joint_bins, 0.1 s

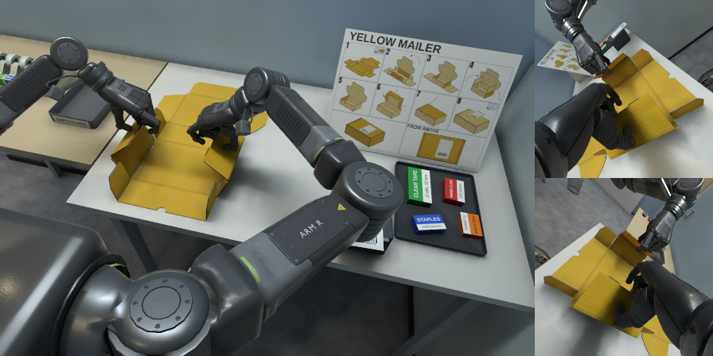R joints 81 40 -78 86 111 -64 -51, 505 -97 99, 0 8 -100, 0 100 8, 26, tips 16 19 106, 16 76 108, 6 44 74, -10 40 66, -21 39 60. L joints 61 29 -44 86 89 -84 -47, 506 90 101, 0 -8 -100, 0 100 -8, 26, tips 16 -19 106, 17 -76 108, 6 -43 74, -10 -40 66, -21 -39 60. Torso joints 255. Base. Camera -53 -335 712, 63 12 -77, 22 -97 3

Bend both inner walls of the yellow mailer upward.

128 130 129 128 129 126 126 73 128 128 128 128 128 128 128 128 128 128 128 128 128 128 128 128 130 129 127 129 127 126 72 128 128 128 128 128 128 128 128 128 128 128 128 128 128 128 128 128 128 128
